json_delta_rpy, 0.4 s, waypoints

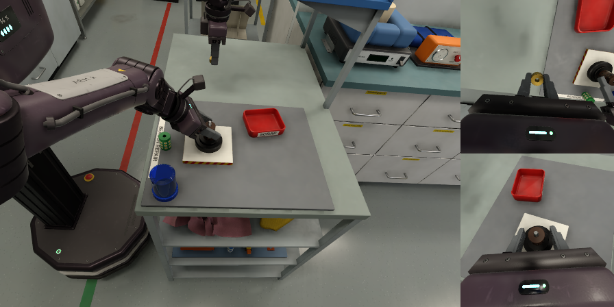R 533 -29 937, 64 30 -71, 42 -91 0, 52. L 527 201 1006, 0 0 -100, 9 -100 0, 24. Base. Camera 530 -503 1436, 9 61 -79, 99 0 11

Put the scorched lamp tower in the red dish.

{"right": {"position": {"x": -0.6, "y": -0.9, "z": -4.1}, "rotation": {"roll": 0.0, "pitch": -0.5, "yaw": 0.4}, "grip": 0.22}, "left": {"position": {"x": -0.4, "y": 0.1, "z": 0.3}, "rotation": {"roll": 0.1, "pitch": 0.0, "yaw": 0.0}, "grip": 0.12}, "base": {"forward": 0.0, "left": 0.1, "turn_left": 0.0}}
